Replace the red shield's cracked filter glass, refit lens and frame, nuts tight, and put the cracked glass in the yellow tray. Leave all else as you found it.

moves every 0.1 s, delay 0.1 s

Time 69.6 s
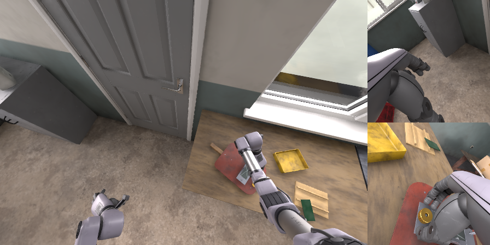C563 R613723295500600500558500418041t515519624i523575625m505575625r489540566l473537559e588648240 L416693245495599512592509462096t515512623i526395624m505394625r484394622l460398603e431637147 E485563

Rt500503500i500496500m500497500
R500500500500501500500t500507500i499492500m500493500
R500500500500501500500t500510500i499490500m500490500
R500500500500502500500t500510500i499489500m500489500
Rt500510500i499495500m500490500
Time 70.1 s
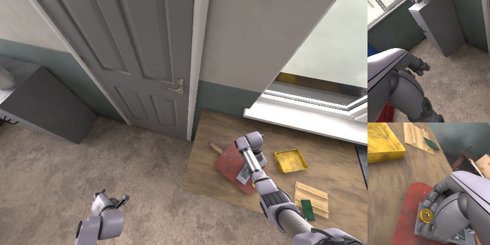C563 R613723295500600500556500417026t515526624i522567625m505567625r489540566l473537559e588648240 L416693245495599512592509462096t515512623i526395624m505394625r484394622l460398603e431637147 E485563

R500500500500501500500t500497500i499495500m500496500
R500501500500498500500t501502499i500497499m500499499
R500502500500478500500t502511497i499493498m500496498r500500498l500500498
R500502501500457500500t502521494i499491497m500493497r500500497
R499502499500445500500t502521493i499490496m500492496l500500497
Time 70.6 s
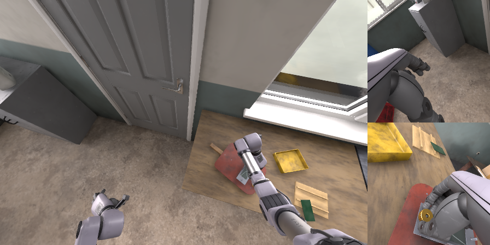C563 R613724295500600500571500429019t516528624i522562625m505562625r489540565l473537559e587649238 L416693245495599512592509462096t515512623i526395624m505394625r484394622l460398603e431637147 E485563

R500503499500443499500t501521493i499489496m500491496r500500497
R500503498500442499500r500500497l500500498
R500502498500443500500i499489497l500500498
R500502498501442500500r500500497l500500498
R500502498501443500500
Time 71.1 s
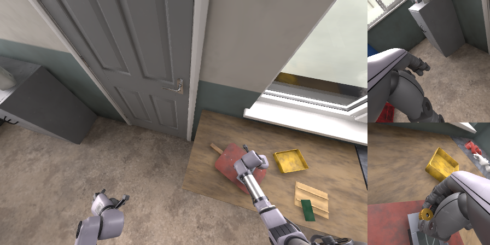C563 R613724296500600499597500524017t516529624i522562625m505561624r489540561l473537555e591650214 L416693245495599512592509462096t515512623i526395624m505394625r484394622l460398603e431637147 E485563

R500502498500442500500r500501497l500501498
R501502498500443501500
R501502498500447501500
R501502498500449501500t500520494r500501498l500501498
R501502498501455501500
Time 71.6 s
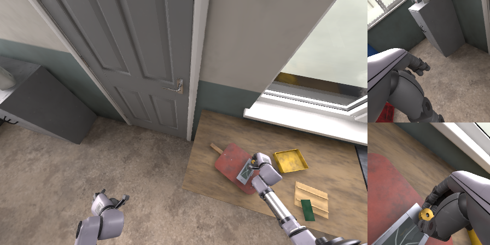C563 R613724296501600499531501595017t516529624i522562625m505562624r488541557l473538553e609639200 L416693245495599512592509462096t515512623i526395624m505394625r484394622l460398603e430637147 E485563

R502502498501462501500
R502502498500465500500
R502502499499465500500r500501500l500501499
R502502499499466500500
R502502499499466500500
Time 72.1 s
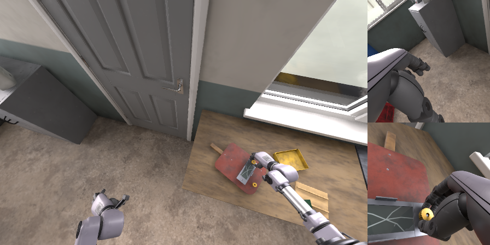C563 R613724295500600500463500593017t515529624i522562625m505561624r488542556l472540551e623630206 L416693245495599512592509462096t515512623i526395624m505394625r484394622l460398603e431637147 E485563

R502502499499465500500
R502502499499460500500
R502502499499455501500
R501501500499450501500
R501501500499445501500
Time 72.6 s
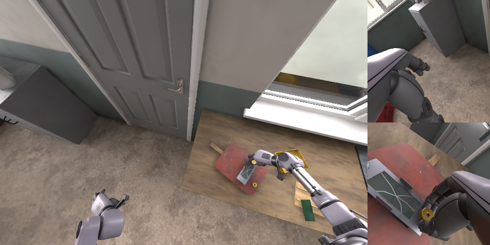C563 R613724295501600500411501546017t515530624i522562625m505562624r488543556l472540550e629626221 L416693245495599512592509462096t515512623i526395624m505394625r484394622l460398603e431637147 E485563

R501502500499443500500
R500502500499444500500
R500501500499442500500
R500500500499443500500
R499500500499443499500
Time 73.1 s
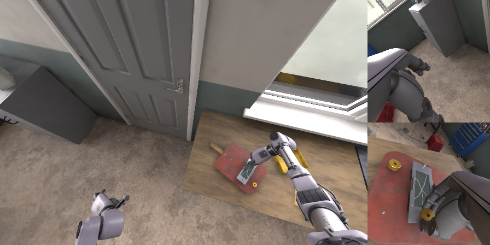C563 R613724295500600501415500447017t514530624i522562625m505562624r488543556l472540550e614635243 L416693245495599512592509462096t515512623i526395624m505394625r484394622l460398603e431637147 E485563

R499499500499444499500
R499499500498459499500
R498499500498481499500
R500499500499496499500
hold
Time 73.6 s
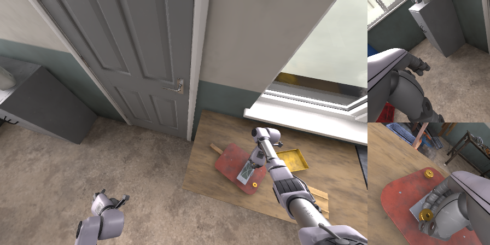C563 R613723295500600500467499406018t514529624i522562625m505562625r488543556l472540550e599641251 L416693245495599512592509462096t515512623i526395624m505394625r484394622l460398603e431637147 E485563

Rt502519494i499490497m500492497
Rt501509498i500496499m500496499
R500499500500499500500t500499500i500500499m500500499
Ri500501500m500501500
R500500500500500500500t500499500
Ri500501500m500501500
R500499500t500499500i500502500m500502500
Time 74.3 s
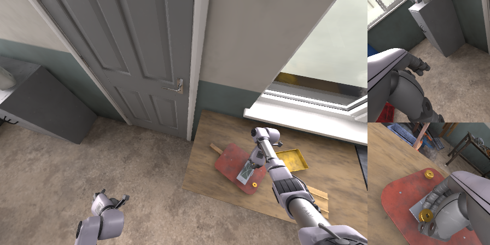C563 R613723295500600499467499405022t514527624i522564626m505564625r488543556l472540550e599641252 L416693245495599512592509462096t515512623i526395624m505394625r484394622l460398603e431637147 E485563

R500499500501516500500t500495500i501507500m500506500r500499502l500499501
R501500500501538500500t501491500i501510500m500510500r500499505l500499504
R502500500500552500500i501509500r500497506l501497505
R501500500500557500500t501496500r500498506l501498506
R500500500500557501500r500499505l500499505
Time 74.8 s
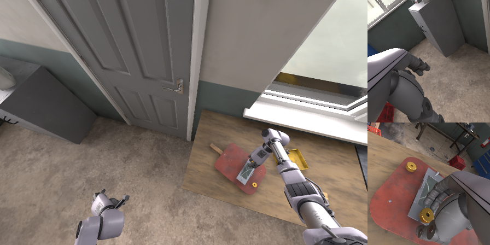C563 R613723295501600500423501437040t515519624i523574626m505573625r489541561l473538555e607638248 L416693245495599512592509462096t515512623i526395624m505394625r484394622l460398603e430637147 E485563

R500499499501557501500
R500499499501556501500r500500502
R500500499501557501500l500500501
R500500500501554501500r500500501
R500500499501550501500
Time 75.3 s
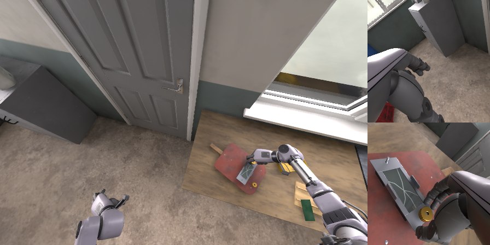C563 R613723295502600499406502534041t515519624i523575626m505574625r489540565l473537559e626628228 L416693245495599512592509462096t515512623i526395624m505394625r484394622l460398603e430637147 E485563

R500500499502546501500
R499500499502540500500
R498499500502536500500
R498499501501534500500
R499500500501534500500
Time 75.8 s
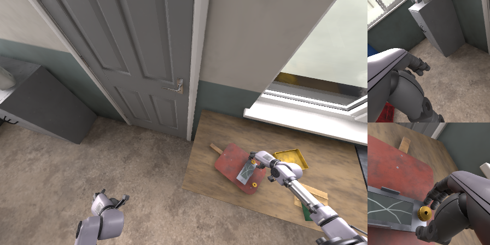C563 R613723295500600499455501589041t515519624i523575626m505574625r489540566l473537559e628626211 L416693245495599512592509462096t515512623i526395624m505394625r484394622l460398603e430637147 E485563

R499500500502535500500
R498500500502534500500
R498501500501538499500
R499501500500543499500
R499501500501548499500
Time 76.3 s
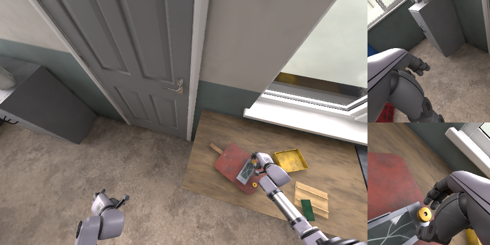C563 R613723295500600499519501598041t515519624i523575626m505574625r489540566l473537559e615635201 L416693245495599512592509462096t515512623i526395624m505394625r484394622l460398603e431637147 E485563

R500500501501552499500
R500500501501556499500
R499500501500557499500
R500500500499557499500
R500499501499556499500
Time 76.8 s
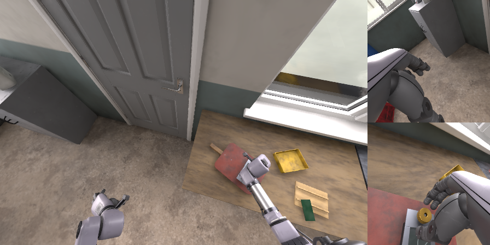C563 R613723295499600500592501540041t515519624i523575626m505574625r489540566l473537559e597646206 L416693245495599512592509462096t515512623i526395624m505394625r484394622l460398603e431637147 E485563

R499499501499556499500
R499500500499556499500
R500500500499558499500
R500499501499557500500
R500499501499548500500
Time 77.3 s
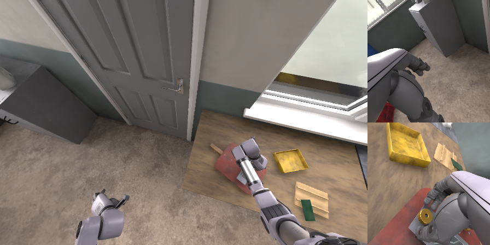C563 R613723295500600501581501442041t515519624i523575626m505574625r489540566l473537559e587651229 L416693245495599512592509462096t515512623i526395624m505394625r484394622l460398603e431637147 E485563

R500499500498527500500
hold
hold
hold
R500500500500500500500t500503500i500496500m500498501
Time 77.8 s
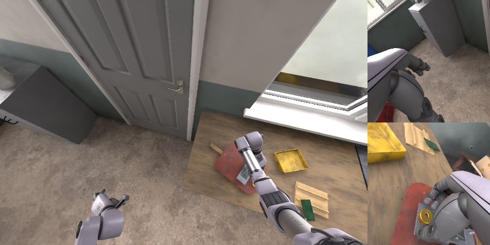C563 R613723295500600499557500418041t515519624i523575626m505574625r489540566l473537559e588648240 L416693245495599512592509462096t515512623i526395624m505394625r484394622l460398603e431637147 E485563

R500500500501501500500t500506500i499493500m500494501
R499500500t500510500i499490500m500491500
R499500501500502500500t500511500i499489500m500489500
Rt500511500i499494500
R500500500500502500500t500499500i499494500m500495500
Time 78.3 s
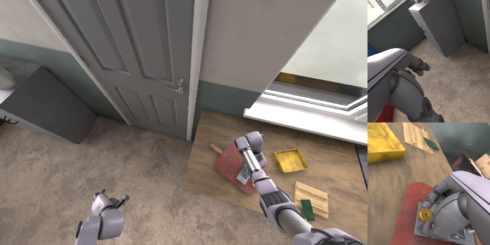C563 R613723296500600500555500417021t515528625i522565626m505564626r489540566l473537559e588648240 L416693245495599512592509462096t515512623i526395624m505394625r484394622l460398603e431637147 E485563

Rt501503499i500495499m500498499
R500500500500497500500t501512496i499491497m500494497r500500498l500500499
R499501501500478500500t502522493i499490496m500492496r500500497l500500497
R499502500500457500500t502523492i499488496m500491496
R500503499500445499500m500491496r500500497
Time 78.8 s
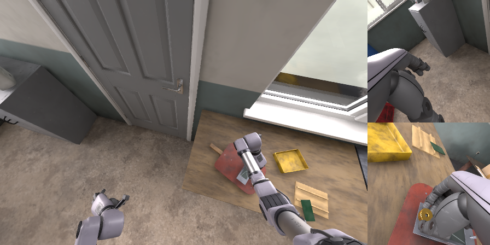C563 R613723296500600500571500429018t515529624i522563626m505562625r489540564l473537557e587649238 L416693245495599512592509462096t515512623i526395624m505394625r484394622l460398603e431637147 E485563

R500503499500443499500t502521493i499487496r500500497l500500498
R500502498500443500500l500500498
R500502498500443500500r500500497l500500498
R500502498501442500500l500501498
R500502498501443500500
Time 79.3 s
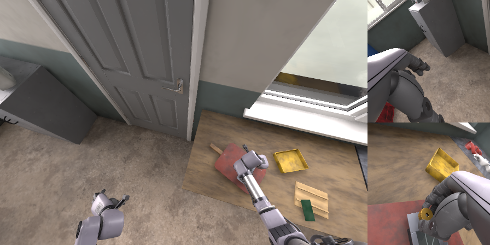C563 R613724296500600499597500524017t515530624i522563626m505561625r489540560l473537554e590650214 L416693245495599512592509462096t515512623i526395624m505394625r484394622l460398603e430637147 E485563

R500502498500443500500r500501497l500501498
R500502498500444500500
R500502498500446501500
R500502498500449501500r500501499l500501499
R500502498501455501500
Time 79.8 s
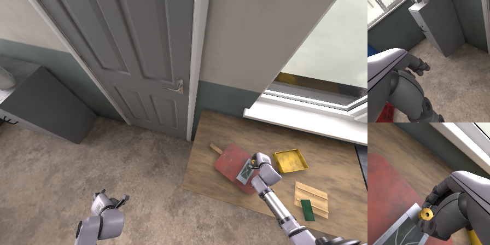C563 R613724296501600499531501595017t515530624i522563626m505562625r488541556l473539552e608640200 L416693245495599512592509462096t515512623i526395624m505394625r484394622l460398603e430637147 E485563

R500502498501462501500
R501502499500464500500
R501502499499465500500
R501502499499465500500
R501502498499466500500
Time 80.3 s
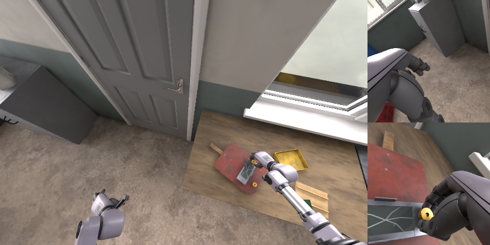C563 R613724296501600500464500593017t516530624i522563626m505561625r488542556l472539551e623630206 L416693245495599512592509462096t515512623i526395624m505394625r484394622l460398603e430637147 E485563

R501502498499464500500
R501502498499460500500
R501502499499455501500
R500502499499450501500
R500502499499446500500
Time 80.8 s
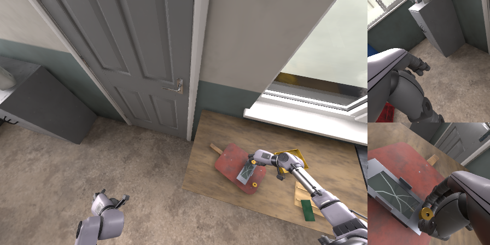C563 R613724296501600501411500545017t516530624i522563626m505562625r488542556l472539551e629625221 L416693245495599512592509462096t515512623i526395624m505394625r484394622l460398603e431637147 E485563

R500502499499443500500
R500502499498442500500t500520493r500501500l500501499
R500501499498444499500
R500501499498444499500
R500500499499443499500
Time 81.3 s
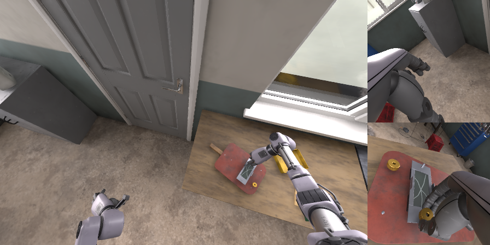C563 R613723296500600501415501448017t515530624i522563626m505562625r488543556l472540551e614635242 L416693245495599512592509462096t515512623i526395624m505394625r484394622l460398603e431637147 E485563

R499499499499443499500
R499499499498459499500
R499499500498481499500
hold
hold
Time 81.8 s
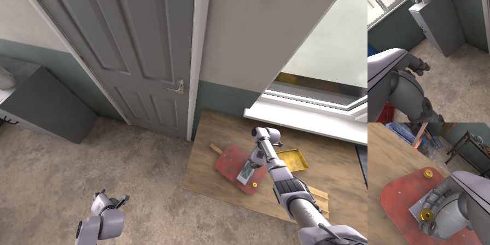C563 R613723295500600500466500406018t514530624i522562626m505562625r488543556l472540551e599641251 L416693245495599512592509462096t515512623i526395624m505394625r484394622l460398603e431637147 E485563

R500499500500499499500t502519494i499488496m500492497
Rt501509498i500495499m500496499
Rt500499500i500501500m500500499
R501499500m500501500
hold
R501499500500503500500t500500499i500501500m500501500
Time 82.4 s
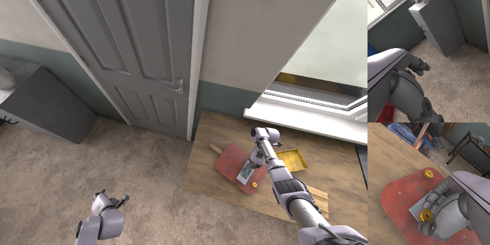C563 R613723295500600500467500405021t514528624i522564626m505563625r488543556l472540551e599641251 L416693245495599512592509462096t515512623i526395624m505394625r484394622l460398603e431637147 E485563

R500500500500522500500t500499500i500502500m500502500
R501500500501543500500t500495500i501507500m500506500r500499501l500499501
R502500500501554501500t501490500i501511499m500509500r500499505l500499504
R501500499500556501500i501509499m500509500r500497507
R499500500500558501500t501496500r500498507l500499505
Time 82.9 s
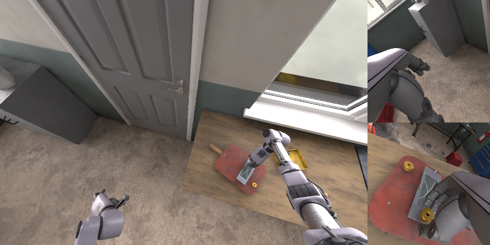C563 R613723296501600500419501442036t514521624i523573625m505571625r488542559l472539553e608637247 L416693245495599512592509462096t515512623i526395624m505394625r484394622l460398603e430637147 E485563

R499499500501556501500i500501500r500499505l500499504
R500499499502556502500r500500503l500499504
R500500499502557502500r500500502l500499503
R500500499501554501500
R500500499501550501500
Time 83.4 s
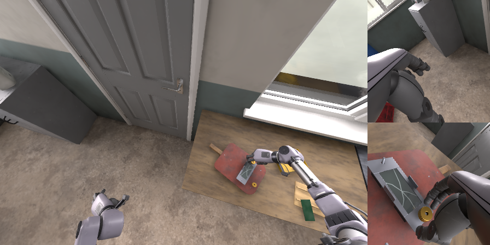C563 R613723296501600499408501539041t515519624i523575625m505575625r489540566l473538559e627627227 L416693245495599512592509462096t515512623i526395624m505394625r484394622l460398603e430637147 E485563

R499500500501544501500
R499500499502539501500
R499500500502535500500
R499500500501535500500
R498500500501534500500
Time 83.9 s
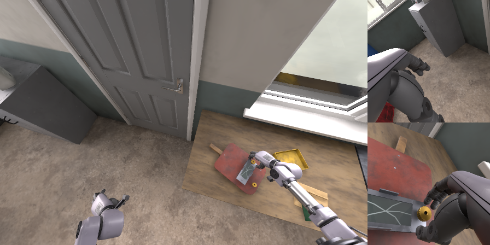C563 R613723295500600499459501591041t515519624i523575625m505575625r489540566l473538559e627627210 L416693245495599512592509462096t515512623i526395624m505394625r484394622l460398603e430637147 E485563

R498500500502534499500
R498500500501535499500
R498501500501539500500
R500501500501544499500
R500501500501548499500
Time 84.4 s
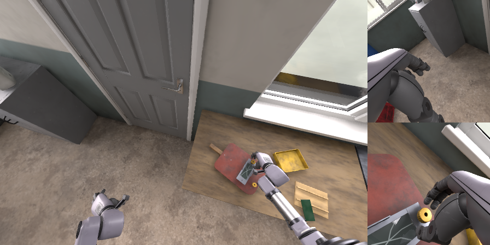C563 R613723295499600499524501597041t515519624i523575625m505575625r489540566l473538559e614636200 L416693245495599512592509462096t515512623i526395624m505394625r484394622l460398603e431637147 E485563

R500500501501553499500
R499500501500557499500
R499500501500557499500
R499500500500557499500
R500500500499557499500
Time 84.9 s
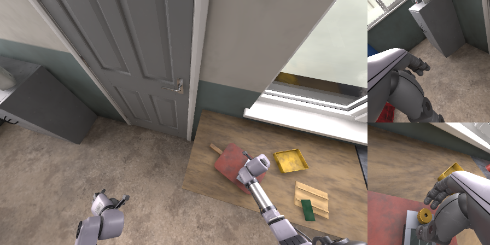C563 R613723295499600501594500534041t515519624i523575625m505575625r489540566l473538559e596647207 L416693245495599512592509462096t515512623i526395624m505394625r484394622l460398603e431637147 E485563

R500500500499556500500
R500499501499556500500
R500499500499557500500
R499499500499556500500
R499499500498543500500
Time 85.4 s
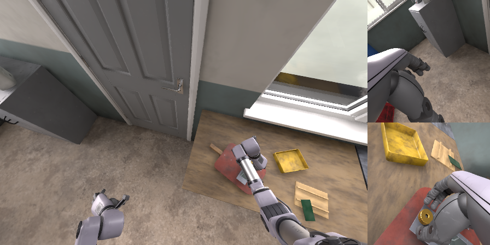C563 R613723295500600502578501437041t515519624i523575625m505575625r489540566l473538559e587650230 L416693245495599512592509462096t515512623i526395624m505394625r484394622l460398603e431637147 E485563

R500499500498520500500
R500500499
hold
hold
Rt500503500i500497500m500496500
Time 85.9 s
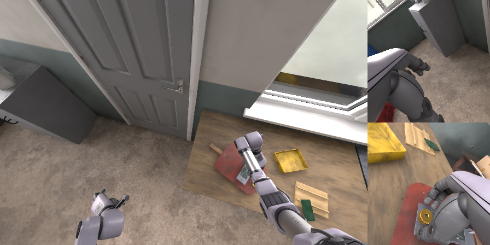C563 R613723295500600500558500418041t515519624i523575625m505575625r489540566l473538559e588648240 L416693245495599512592509462096t515512623i526395624m505394625r484394622l460398603e431637147 E485563

R499500500499501500500t500507500i499493500m500493500
R499501500t500510500i499490500m500490500
R499501501500501500500t500510500i499489500m500489500
R499500501500502500500t500510500i499489500m500490500
R500500500t500497500i500495500m500495500
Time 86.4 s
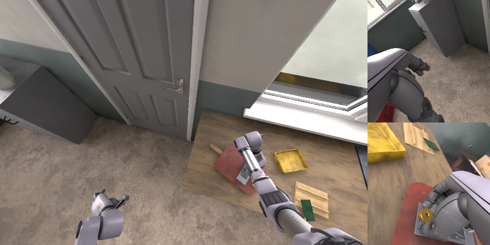C563 R612723296500600500556500417021t515528624i522565626m505564626r489540566l473538559e587648241 L416693245495599512592509462096t515512623i526395624m505394625r484394622l460398603e431637147 E485563

R500500500500501500500t501503499i500498499m500498499
R499501500501501500500t502512496i500495497m500495497r500500498l500500498
R499501501501487500500t502522493i499492497m500493496r500500497
R500501501500464500500t502521493i499490497m500491496l500500497
R500502499499449500500t502520494i499489497m500490496r500500497
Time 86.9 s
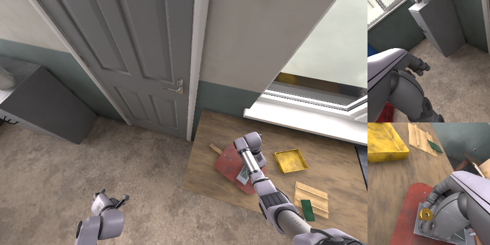C563 R612723296500600500566500425018t515530624i522564625m505562625r489540564l473538557e587649239 L416693245495599512592509462096t515512623i526395624m505394625r484394622l460398603e431637147 E485563

R500502499500443500500r500500497l500500498
R500502499500444500500m500491496l500500498
R500503499501443500500r500500497l500500498
R500503499501443500500
R500502499501443500500t501520494r500501497l500501498
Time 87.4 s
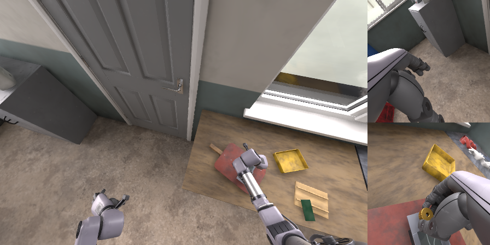C563 R612723296500600499599500516018t516530624i522563625m505561624r489540560l473538554e589650216 L416693245495599512592509462096t515512623i526395624m505394625r484394622l460398603e431637147 E485563

R500502499500442500500
R500502499500443501500
R500502499500445501500m500492497r500501499l500501498
R500502498501448501500
R500502498501452501500
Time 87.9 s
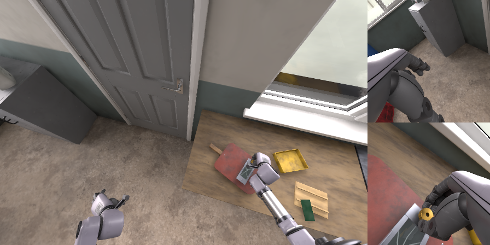C563 R612723296501600499538501592018t516530624i522563625m505561624r488542557l472539552e607641201 L416693245495599512592509462096t515512623i526395624m505394625r484394622l460398603e430637147 E485563

R500501499500457501500r500501499l500501499
R500502499500463501500
R501502499500465501500
R501502499500465500500
R501502499499465500500
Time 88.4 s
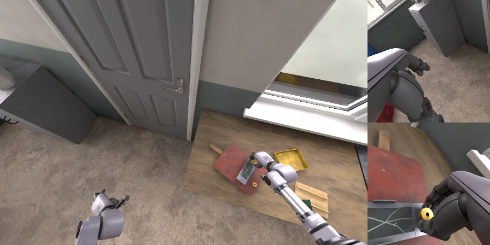C563 R612723296500600500467500594018t515530624i522563625m505561625r488543556l472540550e622631205 L416693245495599512592509462096t515512623i526395624m505394625r484394622l460398603e430637147 E485563

R500502499499465500500
R501502499499461500500
R500502499499456501500
R500501499499451501500
R500501499499447501500t500519493
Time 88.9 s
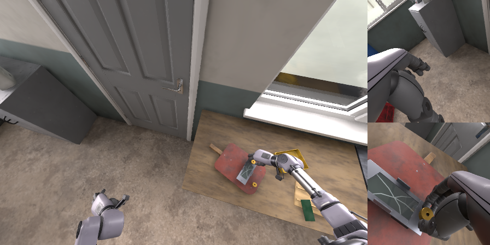C563 R612724296501600501413501549017t516530624i522563625m505561624r488543556l472540550e629625220 L416693245495599512592509462096t515512623i526395624m505394625r484394622l460398603e431637147 E485563

R500502499499445500500
R500502499498443500500
R500501499498443500500
R500500499498443500500
R500500499499444499500
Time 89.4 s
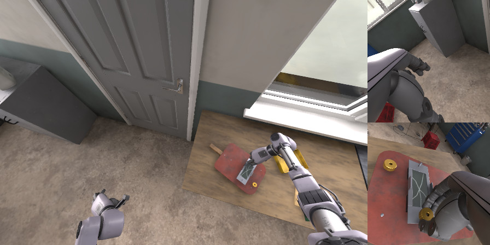C563 R612723296499600501412500452018t515530623i522563625m505562625r488543556l472540550e615635242 L416693245495599512592509462096t515512623i526395624m505394625r484394622l460398603e431637147 E485563

R499499499499443499500
R499499500499454499500
R499499500498474499500
hold
hold
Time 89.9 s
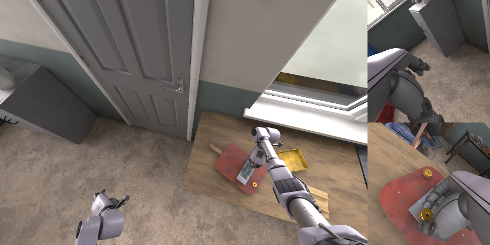C563 R612723296499600500467499406018t514530624i522563625m505562625r488543556l472540550e599641252 L416693245495599512592509462096t515512623i526395624m505394625r484394622l460398603e431637147 E485563

hold
Rt501511497i500494498m500495498
R501499500500499500500t500501500i500499500m500499500
Rt500499500i500501500m500501500
R501499500501500499500
R501499500t500500499i500501500m500501500
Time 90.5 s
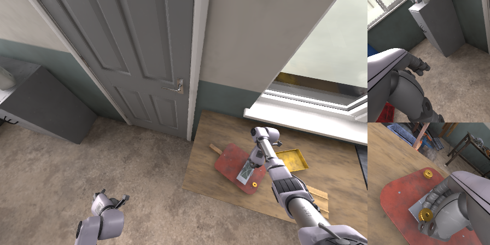C563 R612723296500600499468499405021t515528624i522564626m505563625r488543556l472540550e598641252 L416693245495599512592509462096t515512623i526395624m505394625r484394622l460398603e431637147 E485563

R500499500500503500500t500499500i500501500m500501500
R500499500500522500500t500496500i500504500m500504500
R500500500500543500500t500491501i501508500m500510500r500498504l500498504
R502500499500554500500i501509500m500510500r500497506l500499504
R501500500500557501500r500497507l500499504
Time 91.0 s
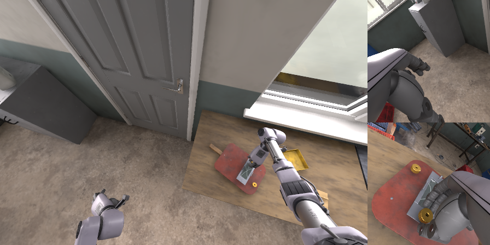C563 R612723296501600500433500426033t514522624i523570626m505570625r488541558l473539552e604639250 L416693245495599512592509462096t515512623i526395624m505394625r484394622l460398603e430637147 E485563

R500500500501557501500t501498500r500499506l500499505
R500500500501556501500
R499499499501556501500r500501503l500499504
R499499499501556501500
R500500499502553501500
